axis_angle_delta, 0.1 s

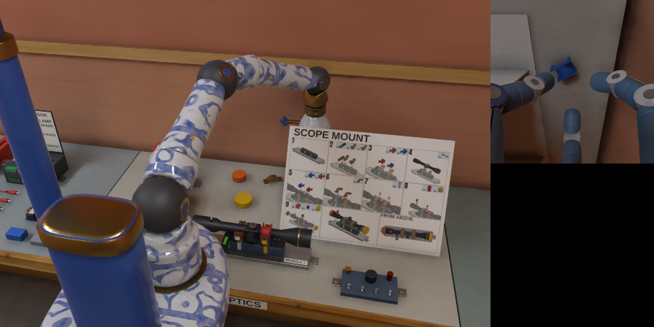R 601 -259 105, 0 -2 -100, 86 -50 1, 40, tips 0 -28 147, 24 14 147, -24 14 147. Base. Camera -603 -337 915, 80 19 -57, 22 -98 -3

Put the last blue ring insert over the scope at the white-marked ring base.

position: 0.0 0.0 -4.1; rotation: 0.93 -0.36 0.08 1.4; index: 0.0 0.0 0.0; middle: 0.0 0.0 0.0
base: 0.0 0.0 0.0
